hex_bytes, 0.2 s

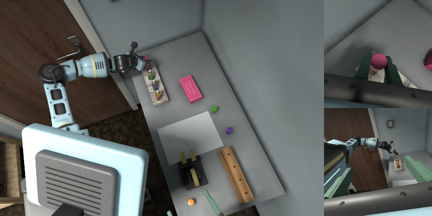R -5 729 -13, -48 7 88, 88 2 48, 110. L -205 1057 712, 43 73 53, 77 2 -64, 28. Base. Camera 1171, -10 92 37, 99 11 0

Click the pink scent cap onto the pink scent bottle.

8008008008008008000008167FD80E800800800E2D800800800
